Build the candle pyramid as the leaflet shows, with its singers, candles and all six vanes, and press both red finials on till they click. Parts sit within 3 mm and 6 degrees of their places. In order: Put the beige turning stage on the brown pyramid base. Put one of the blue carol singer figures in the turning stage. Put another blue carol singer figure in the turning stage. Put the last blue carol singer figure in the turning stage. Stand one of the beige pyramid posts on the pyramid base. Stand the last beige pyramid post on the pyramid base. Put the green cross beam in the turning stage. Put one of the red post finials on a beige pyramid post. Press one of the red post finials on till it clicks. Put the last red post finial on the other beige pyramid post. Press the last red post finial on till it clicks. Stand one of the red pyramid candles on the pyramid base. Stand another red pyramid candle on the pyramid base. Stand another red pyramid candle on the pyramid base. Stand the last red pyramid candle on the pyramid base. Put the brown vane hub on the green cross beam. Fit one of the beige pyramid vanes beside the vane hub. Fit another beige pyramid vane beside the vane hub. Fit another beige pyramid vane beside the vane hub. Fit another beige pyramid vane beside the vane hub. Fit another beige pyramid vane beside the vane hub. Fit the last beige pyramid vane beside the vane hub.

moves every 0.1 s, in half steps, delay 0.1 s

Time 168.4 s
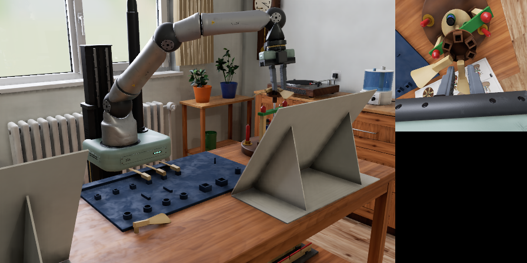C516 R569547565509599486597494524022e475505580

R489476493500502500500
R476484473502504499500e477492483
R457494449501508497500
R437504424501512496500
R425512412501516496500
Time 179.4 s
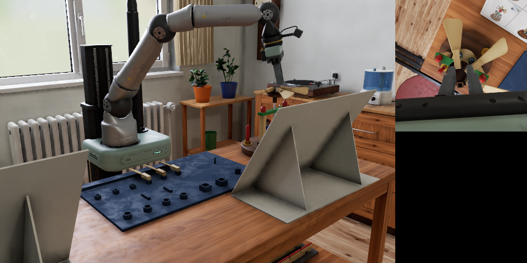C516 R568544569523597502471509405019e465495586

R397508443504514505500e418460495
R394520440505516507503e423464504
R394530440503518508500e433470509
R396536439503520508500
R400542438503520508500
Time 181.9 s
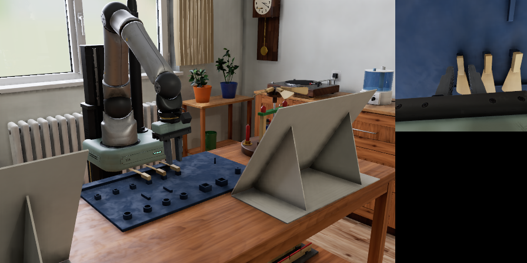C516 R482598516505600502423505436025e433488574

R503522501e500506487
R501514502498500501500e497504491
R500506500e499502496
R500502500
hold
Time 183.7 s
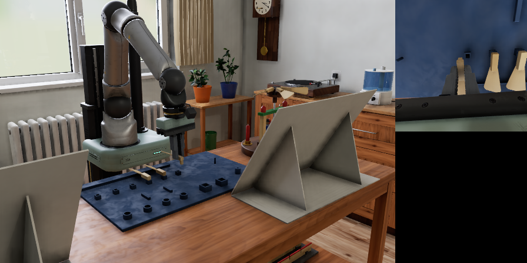C516 R489589522504600502426504433011e433486578

R574432559503484501500
R579426563500480500500
R579426563500480500500
R579426563503480501500
R581426563503478501500
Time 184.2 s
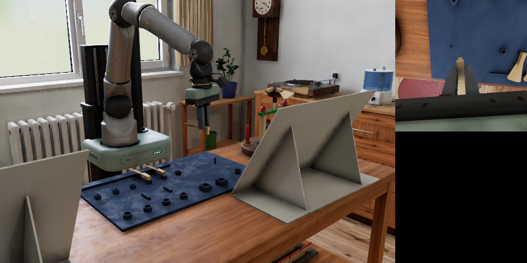C516 R509570538503600503438504422011e438484586

R579428563501476502500
R580428565501476502500
R584432564502478499500
R586434565502478499500
R587440567501478502500
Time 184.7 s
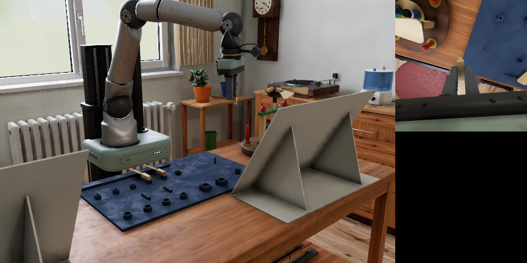C516 R532550556502600505457505410011e448486587

R590448568501480502500
R592458569502482499500
R589472566502486499500
R570490554500490500500
R549506536499492498500
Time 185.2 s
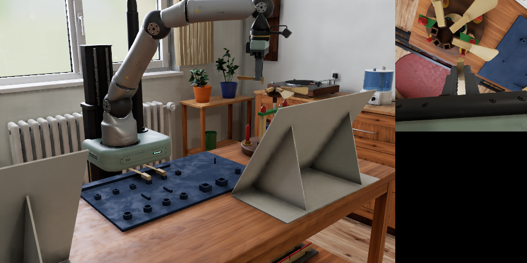C516 R556540574499600505471505404011e468496587

R525518517
R508522506e503506490
R500516500e499502490
R499506498
hold
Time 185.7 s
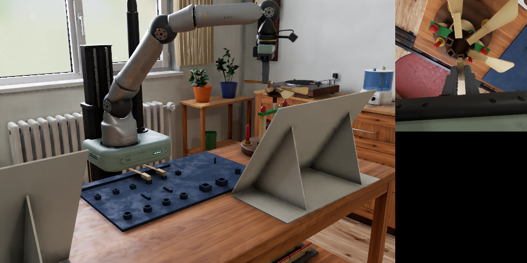C516 R559544576500600505473505404011e470498587

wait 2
R499502498
R499506498499498498500
R499508498
R500506500
R501506502
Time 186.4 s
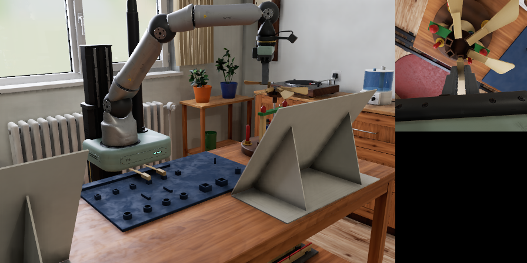C516 R559545576501600505474505404011e469498586

R501508502
R500508500
R499508498
R500506500
R501506502
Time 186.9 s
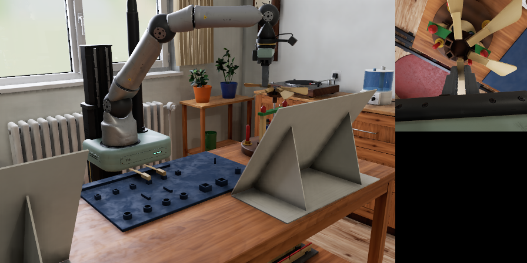C516 R559548576501600505474505404011e469497586

R500508500
R500508500
hold
hold
hold
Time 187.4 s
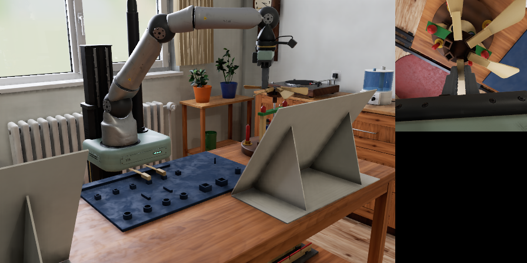C516 R559549576501600505474505404011e469497586

R500500500500500500511
hold
hold
hold
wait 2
R499486498
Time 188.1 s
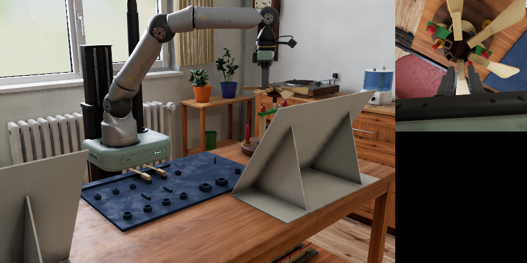C516 R559549576501600505474505404022e469497586

R497474497
R485476488500502500500
R470484475500506500500
R443496452500510500500
R421512437500512500500
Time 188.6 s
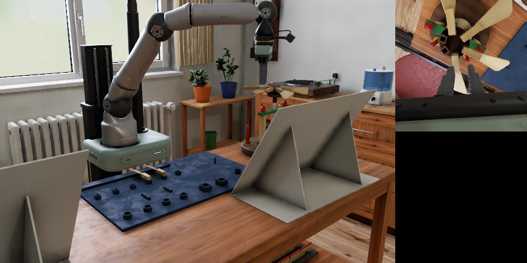C516 R554544572502600505471505404022e463494586

R409526428500514500500
R407536427500516500500
R406542425500518500500
R408546426500520500503
R411552427500522500500
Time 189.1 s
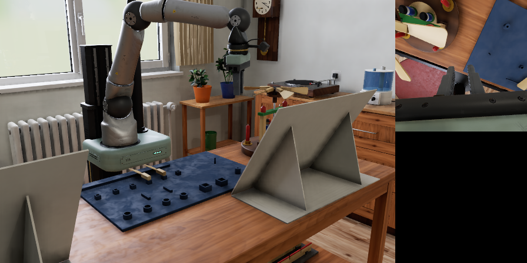C516 R528553551503600504456505410022e444485587

R412554429498522501500
R412556429498522501500
R414558430500522500500
R414560430500520500500
R412560431500520500500e474504475
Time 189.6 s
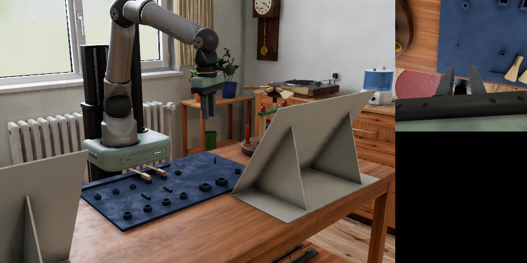C516 R504569532504600503438505421025e435484585

R414562430500520500500e474508469
R414562430500518500500e479512465
R417560434500516500500
R423558438498514501500
R440546451498510501500
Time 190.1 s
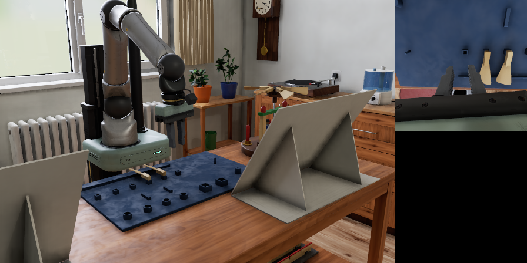C516 R480586513505600503426506433025e429487575

R460534470500506500500
R480528486
R494524496
R501514502
R503504501
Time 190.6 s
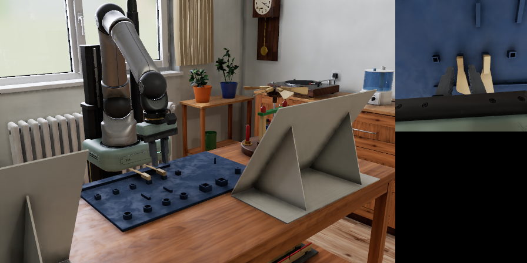C516 R472595507505600503423506436025e428489571

hold
hold
R500510500
R502522499497500499500
R502526499
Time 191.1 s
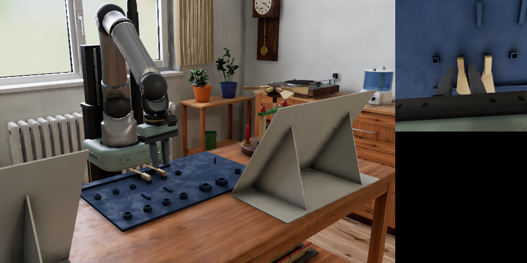C516 R473597507505600502423505436025e429490570

R501522502
R501514502
R502506499
hold
hold
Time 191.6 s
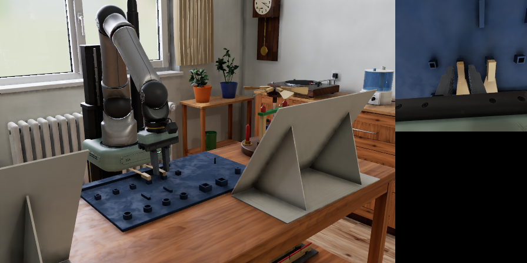C516 R473601507505600502423505436025e429491568

R500500500500500500475
hold
hold
hold
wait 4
R500488500
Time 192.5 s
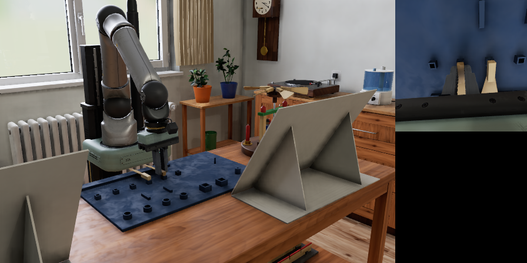C516 R473601507505600502423505436011e429491568

R501478502
R503468503500502500500
R509466507501504502500
R526458519503510501500
R544446529502516499500
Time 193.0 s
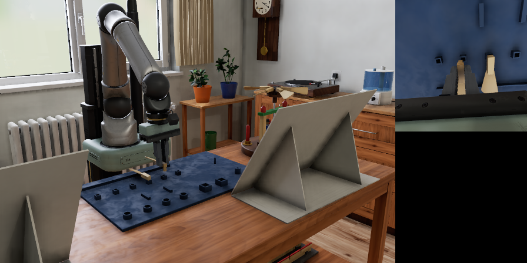C516 R476593509505600502421505439011e430488573

R561432540501524502500
R571424551503530501500
R577422556503534501500
R579424555503536503500
R582426558503540503500
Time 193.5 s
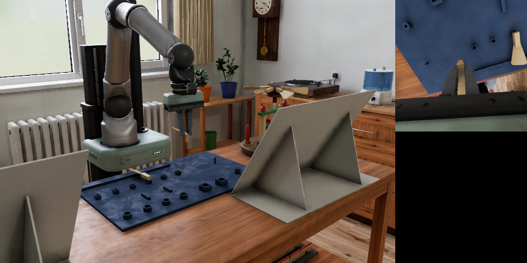C516 R496572523504600502406504465011e435484584

R582430558503542501500
R584432559503544501500
R585436561503544503500
R588440564503544503500
R589446566503546501500e540512499
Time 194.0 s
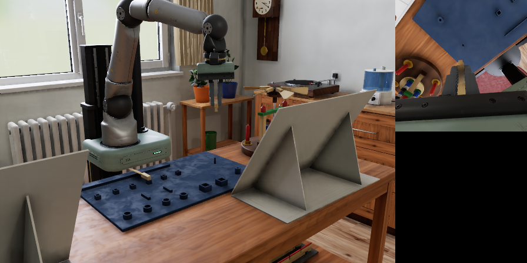C516 R519553540502600503400502507011e444484589

R591452566503546501500
R593456565501544504500
R597464570501542504500
R597470570503542501500
R597478572503538501500
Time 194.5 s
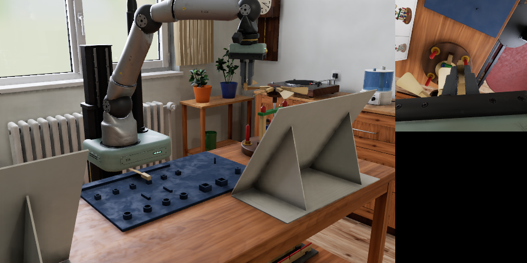C516 R546541559501600505412499547011e461491589

R599486571501536502500
R597496570501532502500
R589504566501528502500
R570510550501520502500
R547512532500512500500
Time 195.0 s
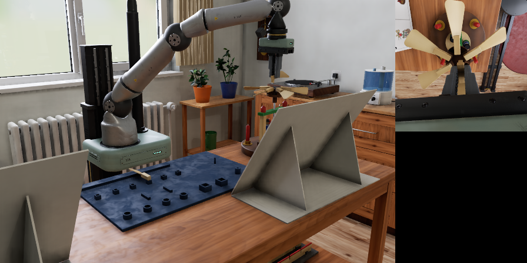C516 R570540577500600505428496570011e487509595

R522518514
R508522504500502500500
R502514499
R500506500
hold
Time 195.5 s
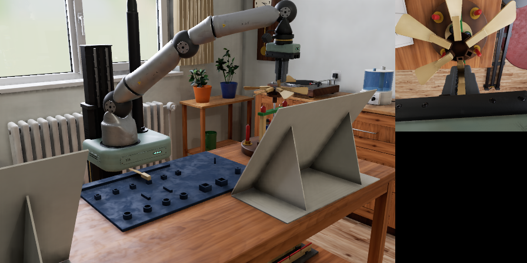C516 R573544579500600505430496572011e489511595

hold
hold
R499504498
R499506498
R499506498
R500506500
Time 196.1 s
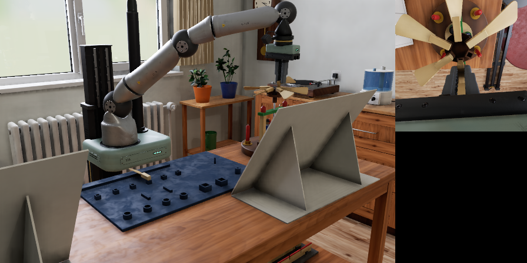C516 R573545579500600505430496572011e488511595

R500506500
R500506500
R500506500
R500508500
R498508501
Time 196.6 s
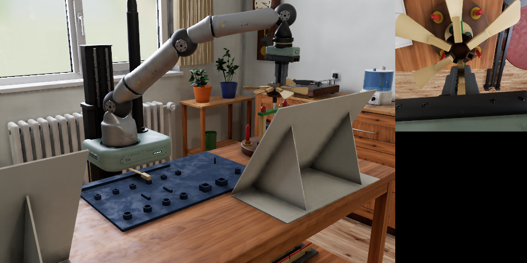C516 R573547579500600505430496572011e487510595

R498508501
R500508500
R502508499
hold
hold
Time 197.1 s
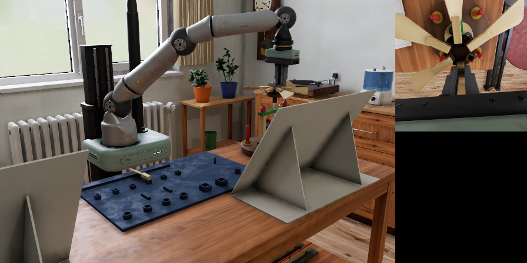C516 R573549579500600505430496572011e487509595

R501500502500500500511
hold
hold
hold
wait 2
R499490498
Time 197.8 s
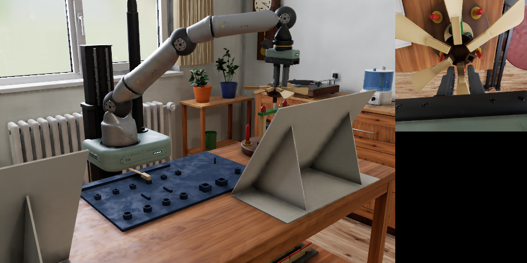C516 R573549579500600505430496572022e487509595

R497480497
R486476490500496500500
R471478478500492500500
R443482458499486498500
R418488442499478498500
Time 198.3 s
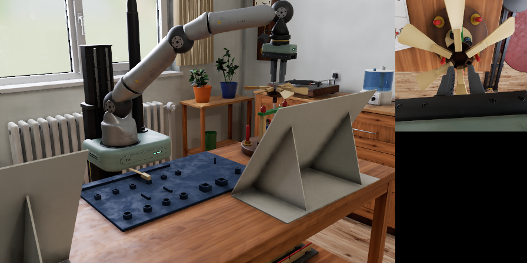C516 R566544574500600505426497567022e480503593

R404498432499472498500e404436474
R403514428499468498500
R401524429499464498500
R402532431499462498500
R404540432499460498500
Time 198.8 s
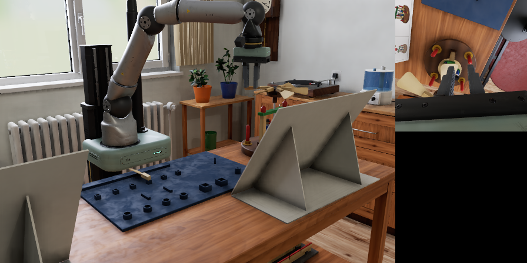C516 R539548554501600504408499540022e456489589

R406542431499460496503
R407546433499458496500
R407550433497456499500
R409552432497456499500
R409554432497456499500
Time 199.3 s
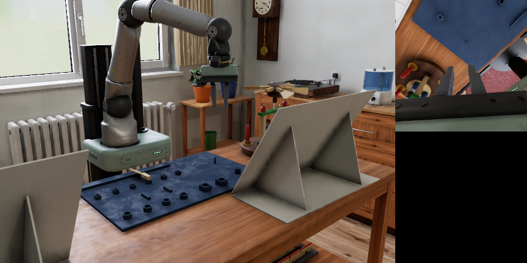C516 R510563534503600503400503496025e441484588

R409556434497458499500
R410556436499458496500
R410556436499460496500
R409556434497462499500e469508466
R409554434497462499500e467512461
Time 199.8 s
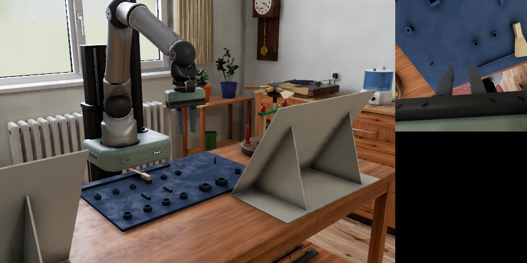C516 R487577517504600503408505462025e433485581

R409554434497466499500
R412550436497470499500
R417544440497474499500
R437536454497482499500
R460528472498488501500
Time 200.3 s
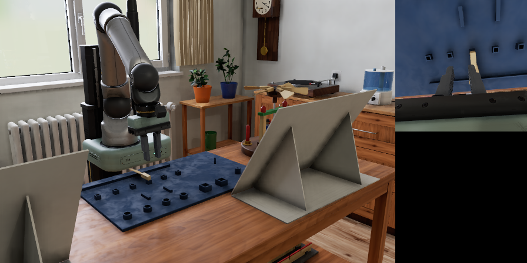C516 R464591501505600503421506439025e425489571

R480524486
R494524496
R502516499
R503504501
hold
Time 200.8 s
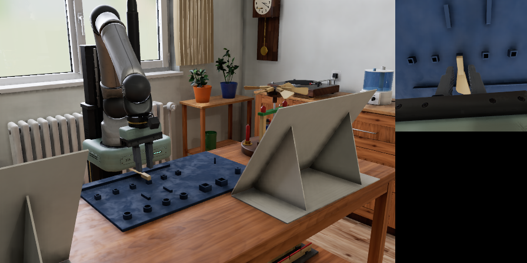C516 R462595499504600502423505437025e424491568

hold
R501512502
R501522502
R501526502499500498500
R501524502
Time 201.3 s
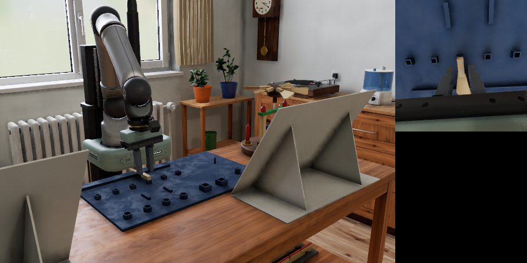C516 R462600500505600502423505437025e425492567

R500514500
R500506500
hold
hold
R500500500500500500475
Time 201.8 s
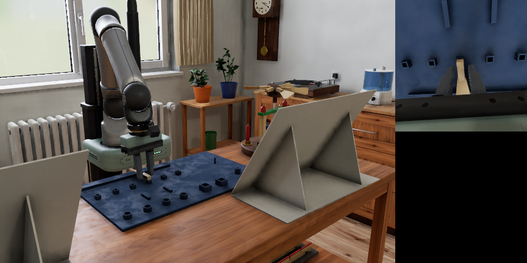C516 R462601500505600502423505437025e425492566

hold
hold
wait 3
R500490500
R500478500
R503470501
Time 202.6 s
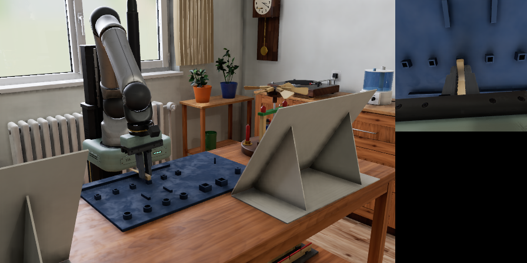C516 R462599500505600502423505437011e425491567

R509470507
R527464522501502502500
R547452537501504502500
R565440553501506502500
R578432564501510502500
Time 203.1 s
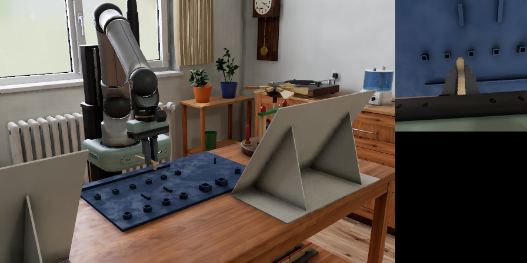C516 R470589506504600502421505438011e428487576

R585430568501510502500
R585430568503510501500
R585432568503512501500
R586436570503512501500
R586438571503512501500
